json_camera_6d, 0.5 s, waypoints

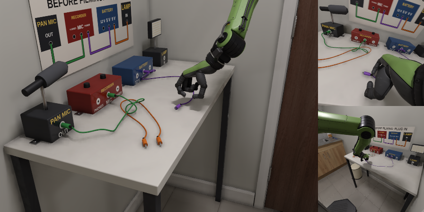R 101 -24 980, -16 98 15, -80 -22 56, 14, tips 17 27 106, 17 67 108, 7 43 75, -10 40 66. Base. Camera 419, -2 -91 -41
{"arm": {"position": [0.101, -0.024, 0.980], "rotation": [-0.577, 0.030, -0.816, -0.801, -0.217, 0.558], "gripper": 0.014, "thumb": [0.017, 0.027, 0.106], "index": [0.017, 0.067, 0.108], "middle": [0.007, 0.043, 0.075], "ring": [-0.010, 0.040, 0.066]}, "base": [0.000, 0.000, 0.000]}

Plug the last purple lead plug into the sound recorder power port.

{"arm": {"position": [0.091, -0.016, 0.986], "rotation": [-0.564, -0.011, -0.825, -0.806, -0.209, 0.554], "gripper": 0.009, "thumb": [0.017, 0.030, 0.106], "index": [0.018, 0.065, 0.107], "middle": [0.007, 0.043, 0.073], "ring": [-0.010, 0.040, 0.064]}, "base": [0.000, 0.000, -0.001]}
